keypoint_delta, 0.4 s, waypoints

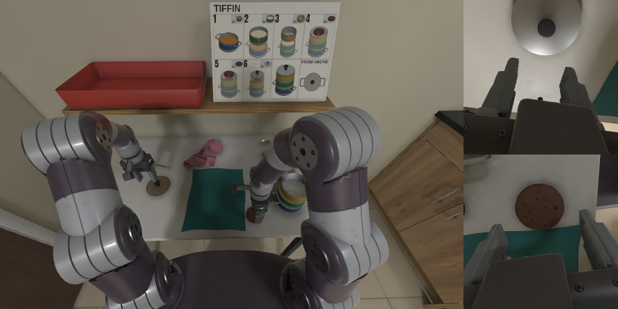R 93 635 289, 1 100 0, 5 0 -100, 85. L -343 586 398, 1 100 -1, 100 -1 0, 50. Base. Head 0 48. Camera 701, 0 74 67, 100 0 0

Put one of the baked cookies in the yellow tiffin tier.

R500556499501499502498500502 L500500500 B500500500
